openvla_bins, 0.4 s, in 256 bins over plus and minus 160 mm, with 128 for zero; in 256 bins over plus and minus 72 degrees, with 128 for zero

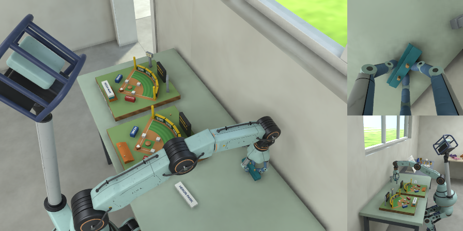R 340 222 1336, -3 68 73, 93 -25 27, 29, tips 0 -28 147, 16 12 145, -17 12 145. Base. Camera 1154, -1 -68 -74

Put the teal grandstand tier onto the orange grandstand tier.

119 99 98 129 125 122 26 128 128 128 129 127 128 127 127 128 128 128 128
